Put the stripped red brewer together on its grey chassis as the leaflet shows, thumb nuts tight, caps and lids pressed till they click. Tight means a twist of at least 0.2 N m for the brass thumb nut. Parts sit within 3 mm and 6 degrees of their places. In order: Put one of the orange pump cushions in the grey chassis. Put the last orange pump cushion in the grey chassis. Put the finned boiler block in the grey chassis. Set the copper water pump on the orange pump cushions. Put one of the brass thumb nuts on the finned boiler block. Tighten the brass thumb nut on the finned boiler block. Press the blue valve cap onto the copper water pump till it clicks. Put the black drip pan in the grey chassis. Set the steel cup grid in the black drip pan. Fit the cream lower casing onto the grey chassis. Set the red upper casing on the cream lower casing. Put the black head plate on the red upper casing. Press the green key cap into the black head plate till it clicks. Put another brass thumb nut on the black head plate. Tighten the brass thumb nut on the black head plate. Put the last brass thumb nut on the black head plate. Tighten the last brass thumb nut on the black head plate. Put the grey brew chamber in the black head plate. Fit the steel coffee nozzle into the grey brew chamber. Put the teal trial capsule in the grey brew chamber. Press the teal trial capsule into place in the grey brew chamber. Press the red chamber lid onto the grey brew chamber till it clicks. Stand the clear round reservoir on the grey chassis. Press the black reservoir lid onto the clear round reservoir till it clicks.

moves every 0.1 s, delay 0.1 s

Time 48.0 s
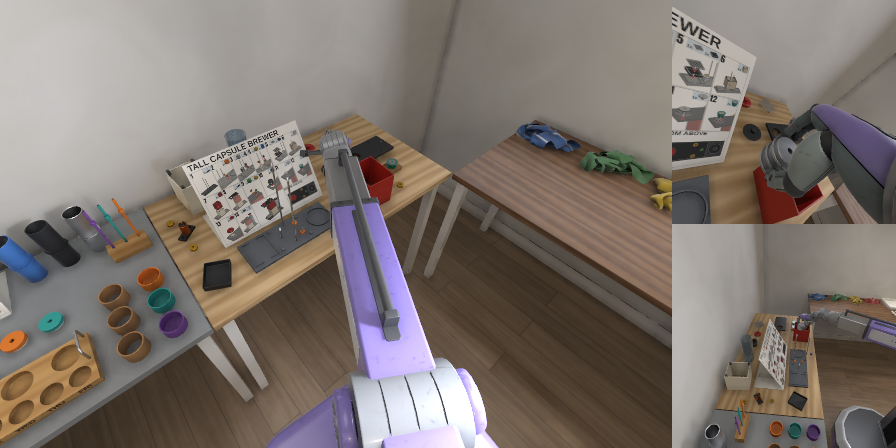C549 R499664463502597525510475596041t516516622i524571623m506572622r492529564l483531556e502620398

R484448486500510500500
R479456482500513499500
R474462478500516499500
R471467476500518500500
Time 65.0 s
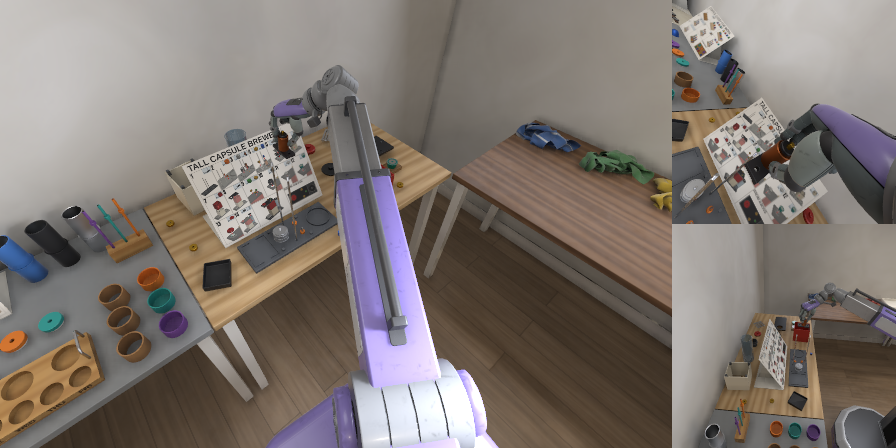C549 R467636437478597509410476535021t515527622i524563623m506562623r492529564l483531556e508602402

R504554499
R505553499
R505553499500499499500
R504554499
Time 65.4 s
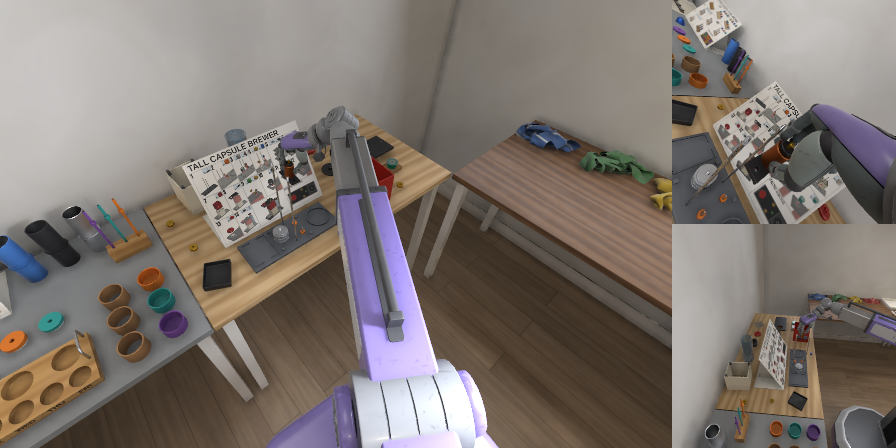C549 R468657437477597509409475534021t515527622i524563623m506562623r492529564l483531556e509617402

R504553500i498488497m500486493
R503553500
R502552499
R501550498i497486496
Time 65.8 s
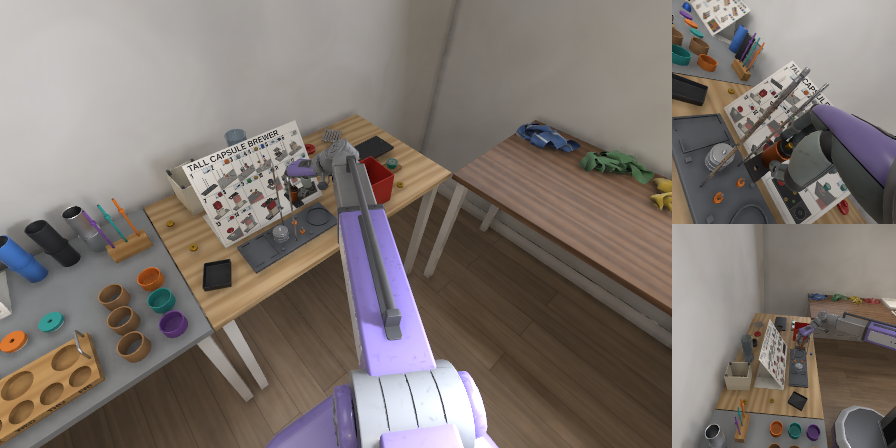C549 R470684438478597508409476533020t515528622i525564623m506561623r492529564l483531556e510642403

R500545499
R500536499
R501526499
R501513499
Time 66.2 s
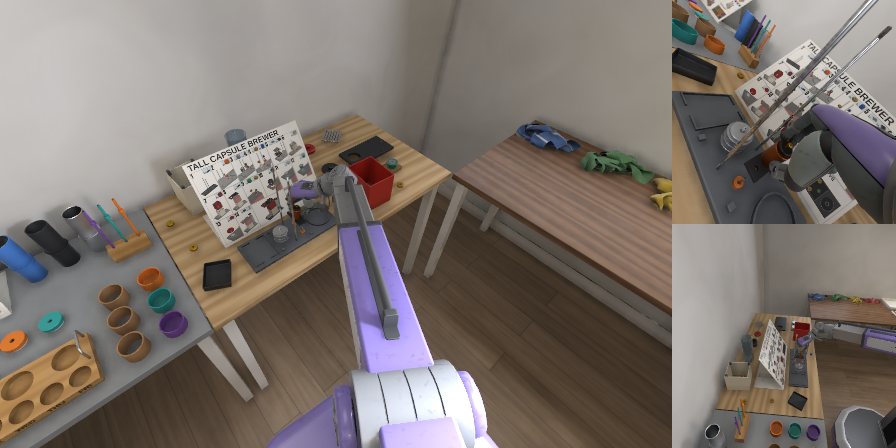C549 R469701437478597509409476533020t515528622i525564623m506561623r492529564l483531556e510654403

R501503499
hold
hold
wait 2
R500498499
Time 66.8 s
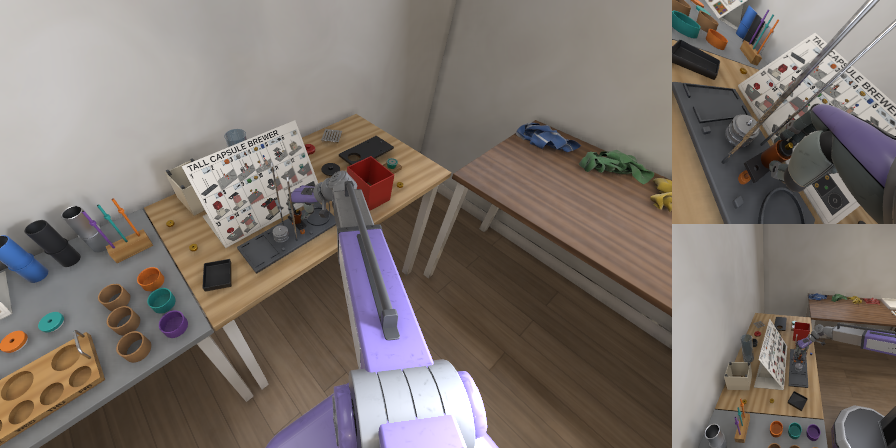C549 R469705437478597509409476533020t515528622i525564623m506561623r492529564l483531556e510657403

hold
R500499499
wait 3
R501500500500499501500
R502502501
R502503501
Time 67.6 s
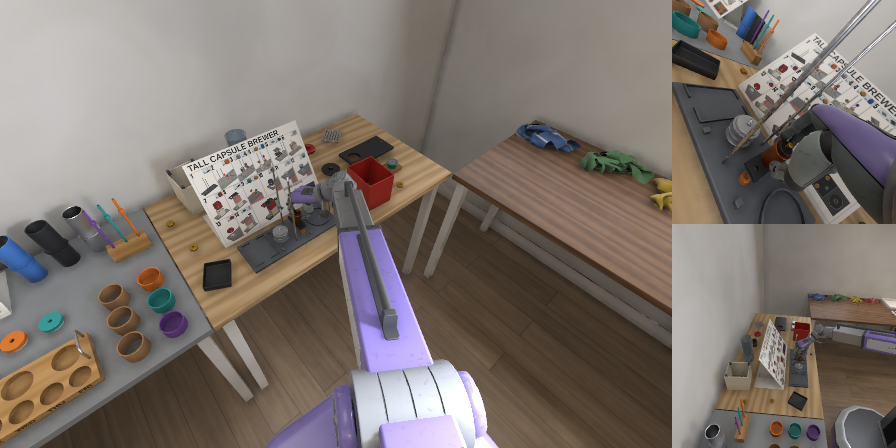C549 R469706437477597509409476533020t515528622i525564623m506561623r492529564l483531556e510657403

R501503500
R500502499
R500502499
R500502500
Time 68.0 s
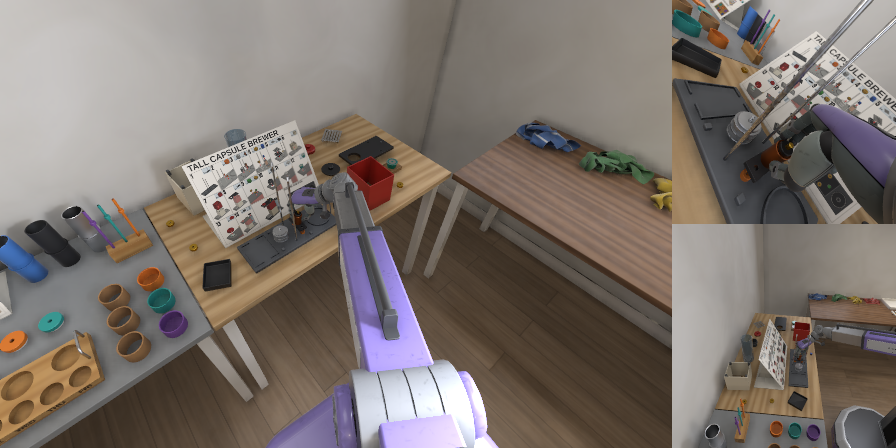C549 R470708438477597508409476533020t515527622i525564623m506561623r492529564l483531556e511659404

R500503500
R500505500
R500507501
R500505500
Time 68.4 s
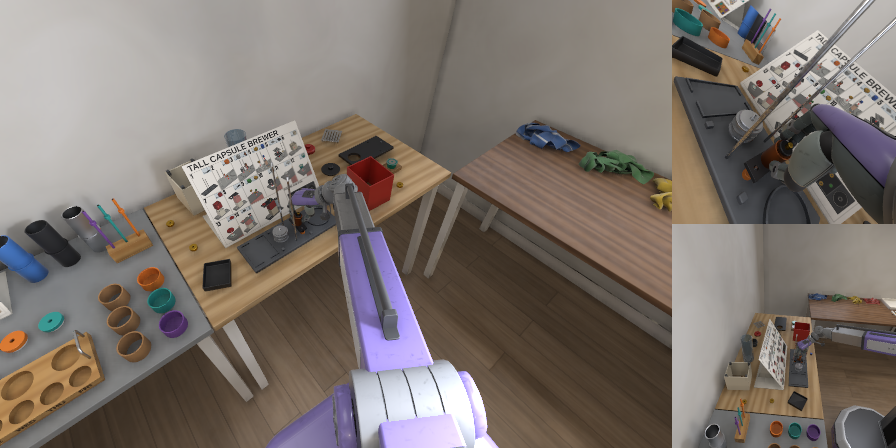C549 R470710438477597508409476533020t515527622i525564623m506561622r492529564l483531556e511661404

R500504499
hold
hold
Rt504527489m499485493
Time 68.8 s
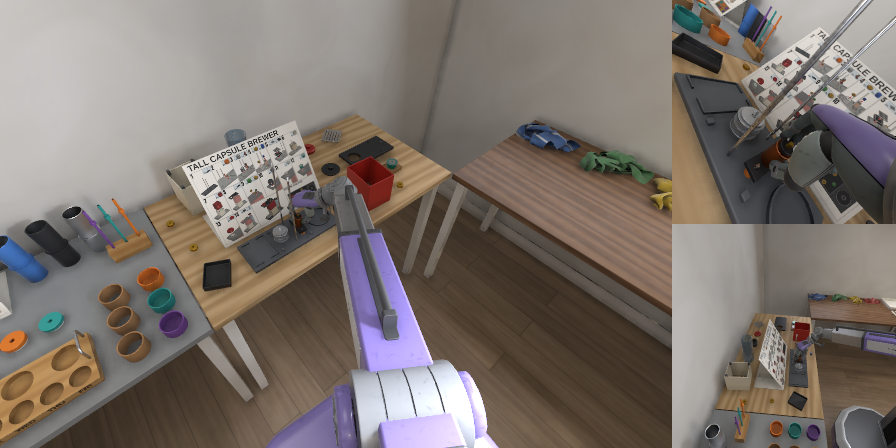C549 R470711438477597508409476533020t515528621i525565623m506562623r492529564l483531556e510662404

hold
hold
R500495499501500501500
R500490499
R500486500
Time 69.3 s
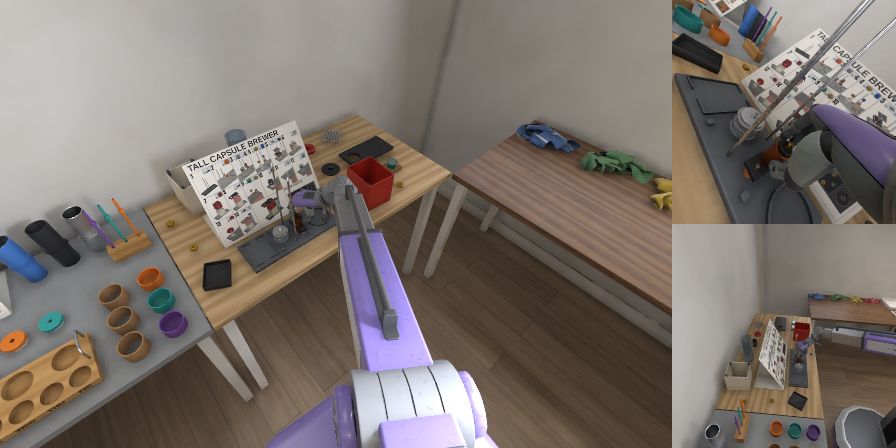C549 R470710438477597509409475532020t516528621i525564623m506561622r492529564l483531556e511661404

R500485500
R500489500
R500495499500500500500
hold
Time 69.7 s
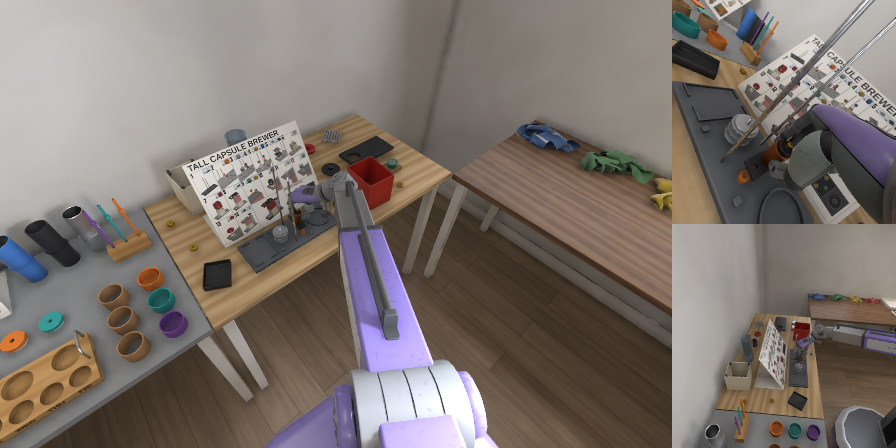C549 R470705438477597509409475533020t516528622i525564623m506561622r492529564l483531556e511657404

hold
hold
R500490500499500499500t502527489i497485496
R500483500498500497500
R499488500497500493500
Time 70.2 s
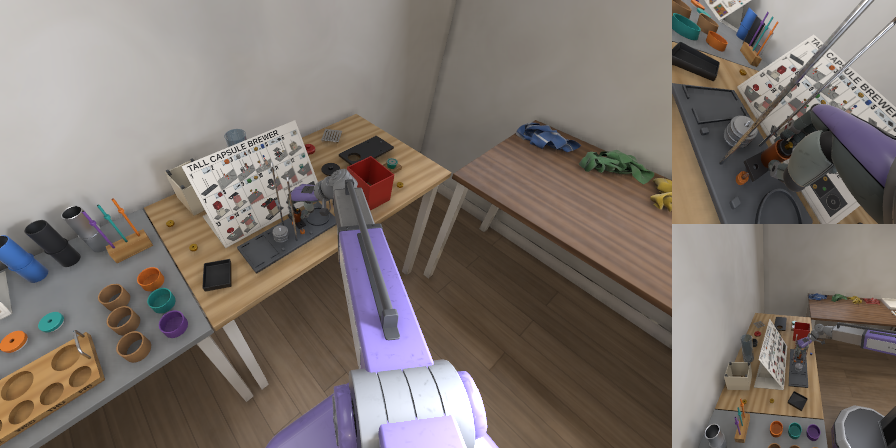C549 R470703438478597508408477533020t516528622i524565623m506561622r492529564l483531556e510656404

R499498500495500490500
R498507500495500491500
R499511500497500494500
R500508500
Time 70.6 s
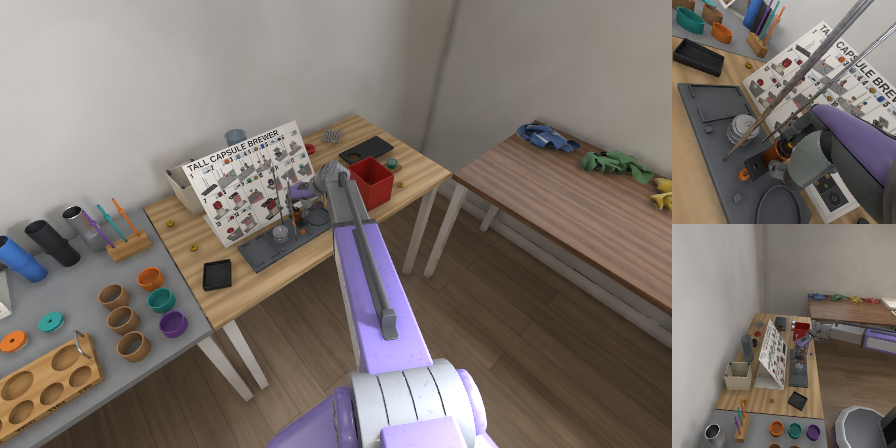C549 R469705438491600501406491534020t516528622i524565623m506561622r492529564l483531556e505652407

R501501500500500499500
Rt501527489
hold
R500499499
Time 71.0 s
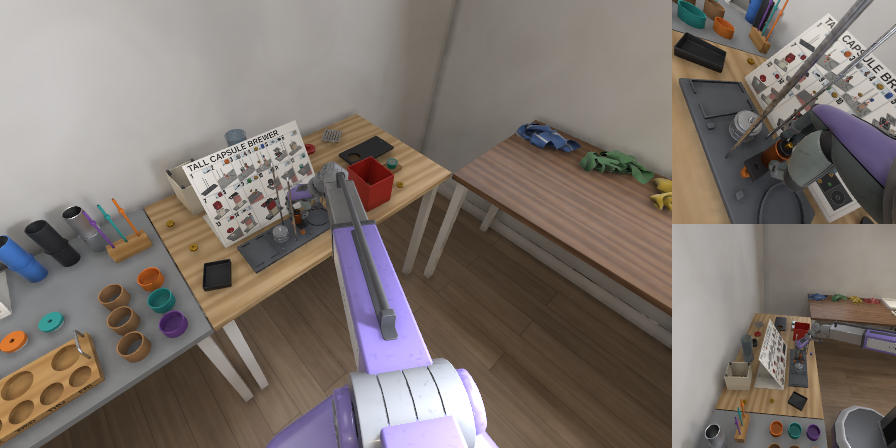C549 R469706438492600501406492534020t515528622i524564623m506561622r492529564l483531556e505653407

R500500499
R500502499500499500500
R500502499
R500502499
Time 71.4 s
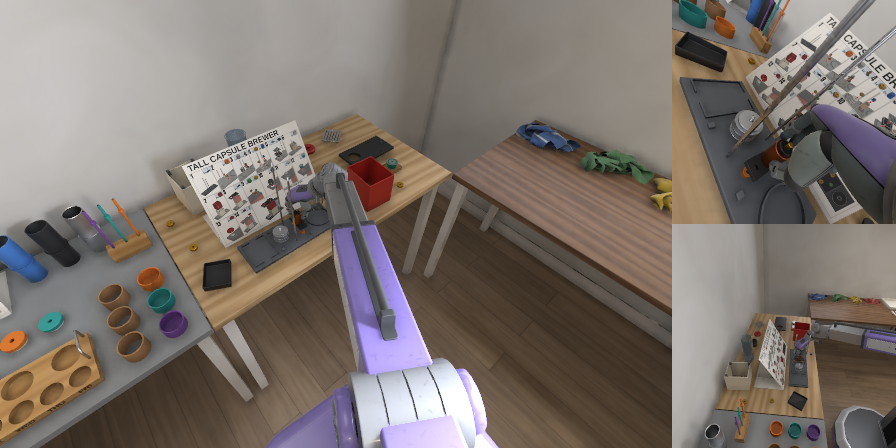C549 R469707438492600501406492533020t515528622i524564623m506561622r492529564l483531556e505653407

R501502499
R501503499
R501503499
R501503499
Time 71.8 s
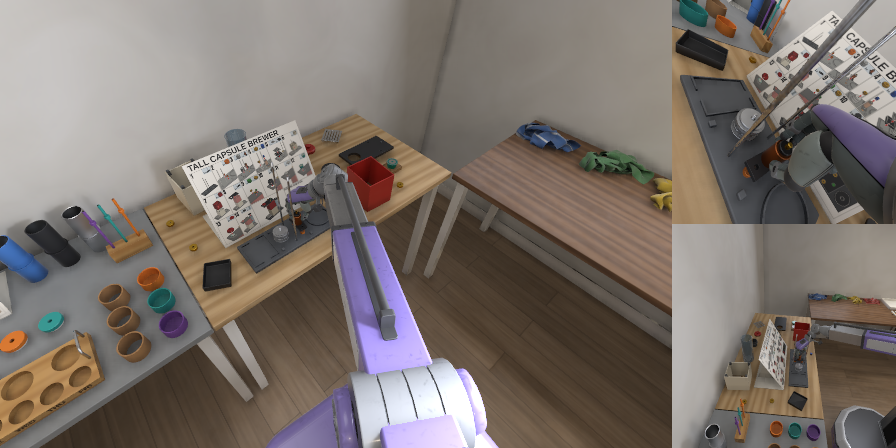C549 R469708438492600501406492533020t515528622i524564623m506561622r492529564l483531556e505655407

R501503499
R501503499
R501504499
R501504499
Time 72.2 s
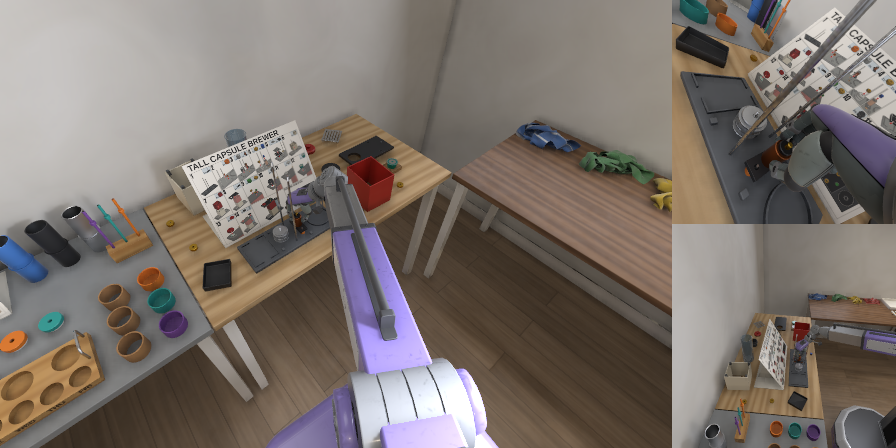C549 R469710438492600501406492533020t515528622i524564623m506561622r492529564l483531556e505656407

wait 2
Rt501521493i498489497m500489495r500500499
Rt500507498i499496499m500496498l500500501
Rt500499500i500501500m500501500r499500500l500500499
R501498499r499500500l501500500
R500497499i500501500m500501500r500500499l501500500
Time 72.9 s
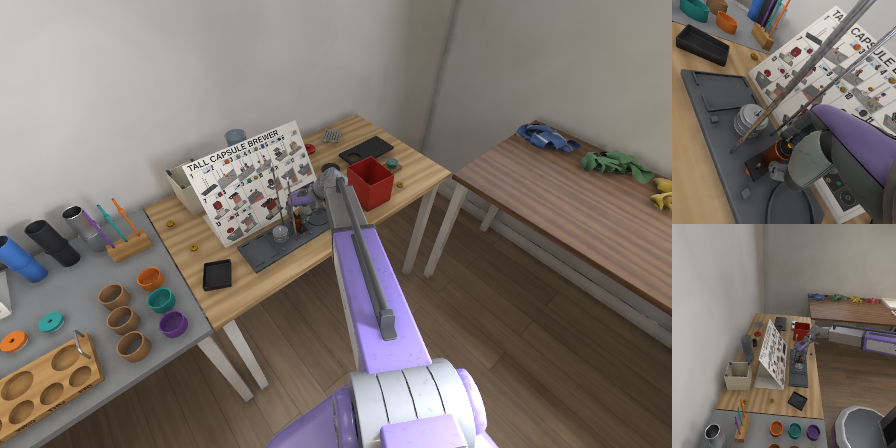C549 R469711438492600501406492533023t515526622i525566623m506562623r492529564l483531556e505657407

R500494500t500499500r501500500l500500501
R500485500t500497500i500502500m500502500
R501474499t500494500i500506500m500509500r500500503l500500502
R501462499t500493500i499509500m500512500r499501506l500499506
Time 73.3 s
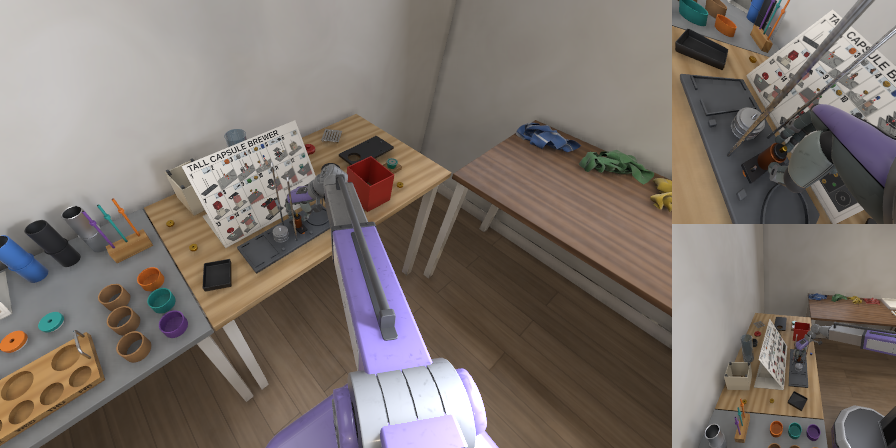C549 R469705438492600501406492533030t515523622i525569623m506566623r492529565l483531556e505652407

R501454500t500492500i499511500m500513500l500500510
R500449499t500494500m501509500l500501510
R500446499r500501503
R500444499i500502500r500501503l500501506
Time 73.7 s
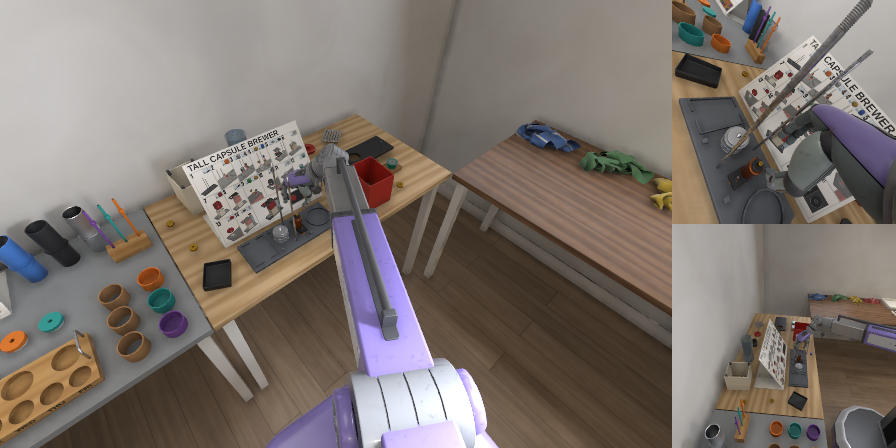C549 R469687438492600501406492533049t515515622i524579623m506579623r492530572l482531565e505639407

R499444500m500501500r500501503l500501504
R498445499r500501503
R497445499
R496445498500501500500r500500502l501501501
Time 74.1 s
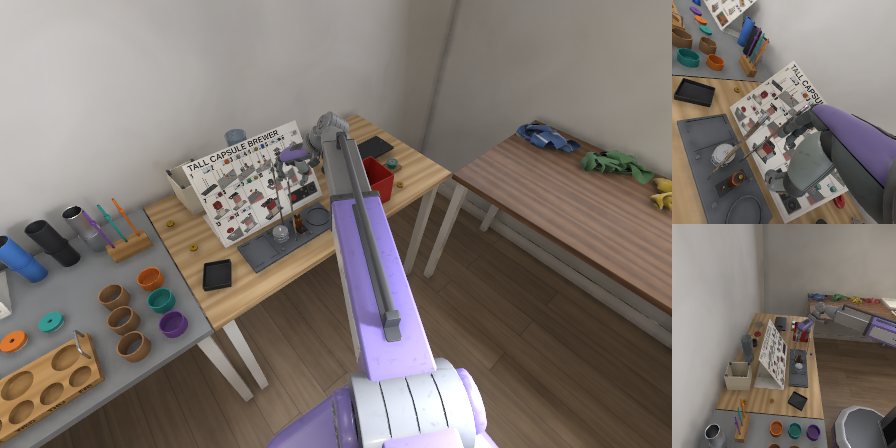C549 R469664438492600501406492533051t515515622i524580623m506581623r492532577l482532570e504619406

R496445498501501500500
R496446498502502501500
R496445499503502501500
R496446498503502501500
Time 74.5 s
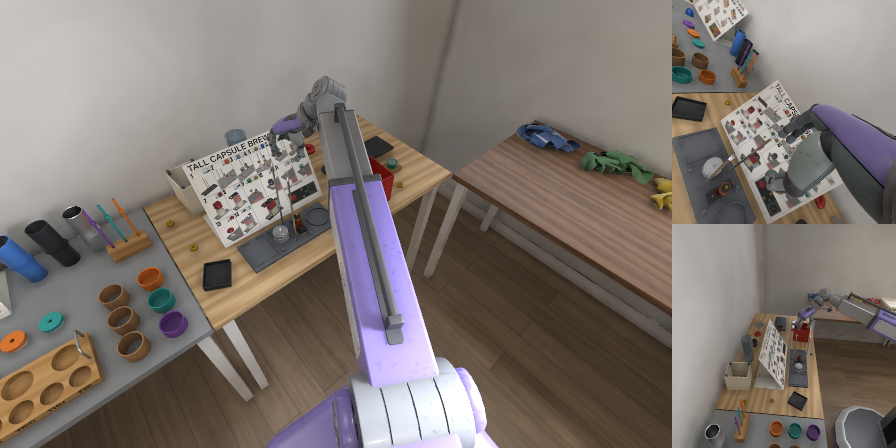C549 R467640437492600504407491535051t515514622i524580623m506581623r492532578l482532570e503600405

R493448497502502501500
R478465494500502499500
R461487490499501496500
R452506488500502496500
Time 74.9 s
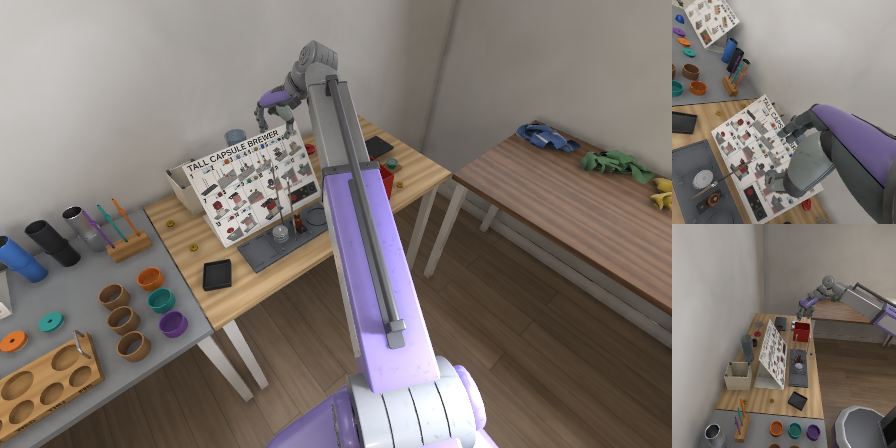C549 R457623435494600506408493538051t515514622i524580623m506581623r492532579l482532570e493582402

R451517487502504497500
R453524487504505498500
R454527487504505498500
R455528487504504498500
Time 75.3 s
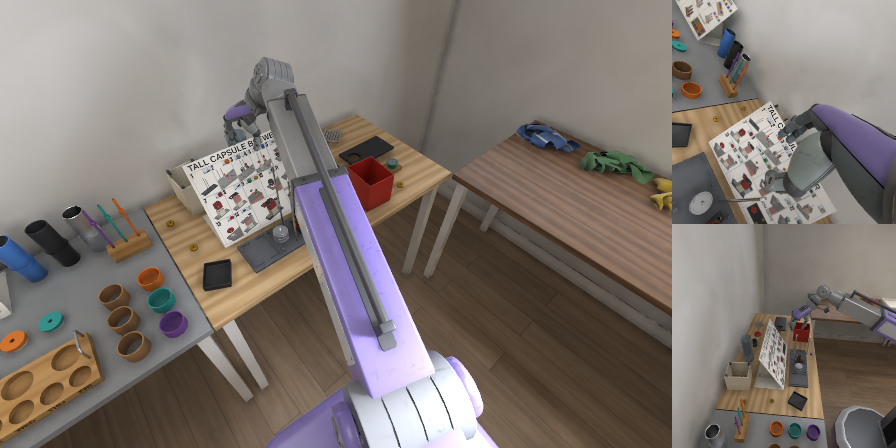C549 R440631431499600509410495543051t515514622i524580623m506581623r492532579l482532570e479587396

R455528487504504497500
R455528487504505497500
R455528488503505498500
R455528488503505498500
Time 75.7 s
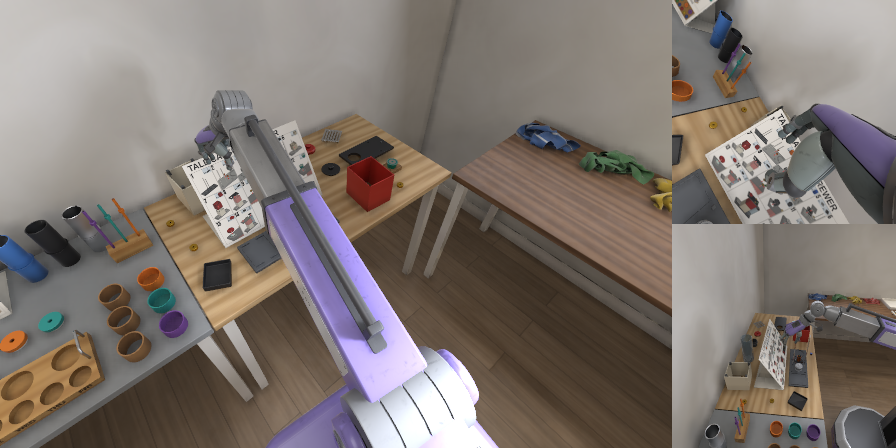C549 R420643426504599514413497549051t515514622i524580623m506581623r492532579l482532570e460597389

R456528488504504497500
R455529487504504497500
R456529488503504497500
R459532489503504498500
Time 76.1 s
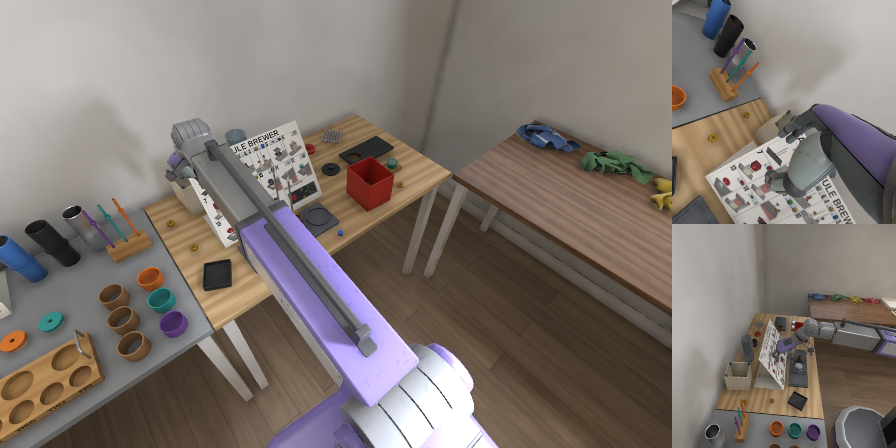C549 R401656421510598518416499554051t515514622i524580623m506581623r492532579l482532570e440607382

R462536490503504498500
R470542491502504498500
R477547493502503498500
R483549495
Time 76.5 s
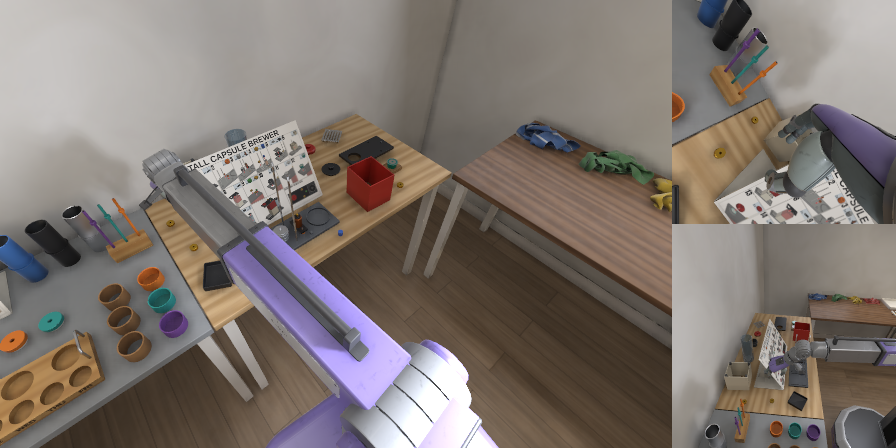C549 R385675418516597520420500560051t515514622i524580623m506581623r492532579l482532570e420625376

R487550495501501500500
R493551497
R498552499
R501549500
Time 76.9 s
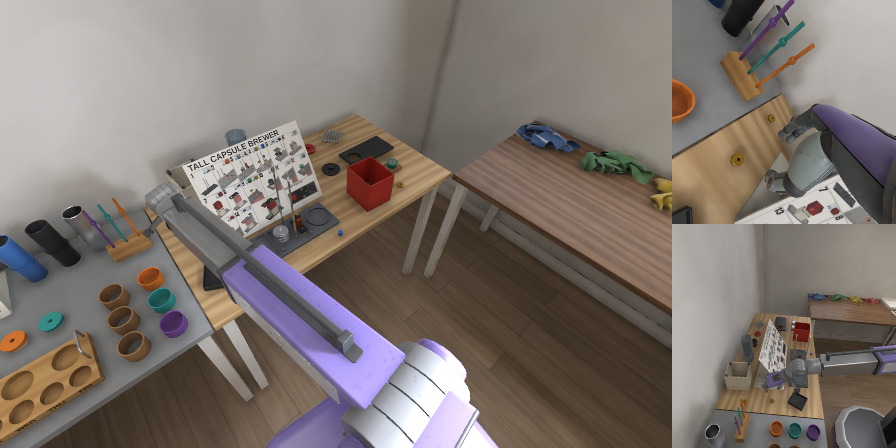C549 R381695416516596521420500560051t515514622i524580623m506581623r492532579l482532570e416640375

R502545499
R502536499500500500500
R502526499
R502513500
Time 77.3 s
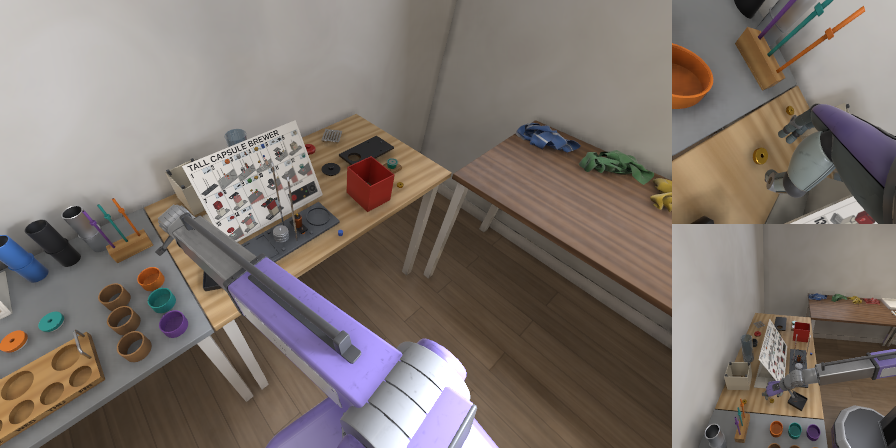C549 R381713416516596521420500560051t515514622i524580623m506581623r492532579l482532570e415656375

hold
hold
hold
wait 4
R501507501t500503500i500498500m500497500
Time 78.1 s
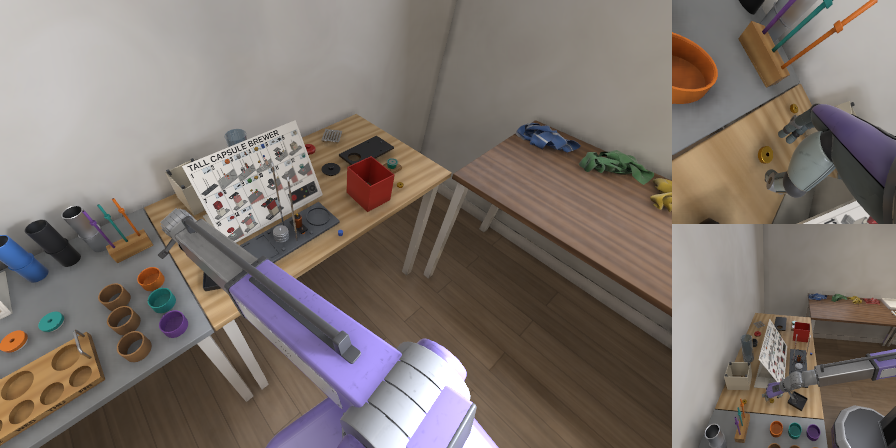C549 R381715416516596521420500560051t515514622i524580623m506581623r492532579l482532570e415660375

R501516501t500507500i500494500m500493500
R501517501t500510500i500491500m500490500
R502514500t500509500i500490500m500489500
R501508500t500506500i500489500m500489500
